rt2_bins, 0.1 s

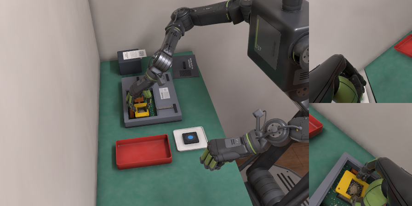R 544 -182 842, 1 0 -100, 99 -14 1, 40, tips 15 20 125, 23 73 125, 7 75 125, -10 40 60, -21 40 54. L 448 341 977, 40 -12 -91, -88 25 -42, 0, tips 22 -44 81, 17 -48 125, 6 -44 74, -10 -40 66, -22 -39 60. Base. Camera 727 1036 1769, -16 -79 -60, -96 25 -8

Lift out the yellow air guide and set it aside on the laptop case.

0 128 128 130 128 128 128 193 128 128 128 128 128 128 128 128 128 128 129 127 128 129 127 128 128 128 128 128 128 255 128 128 128 128 128 128 128 128 128 128 128 128 128 128 128 128 128 128
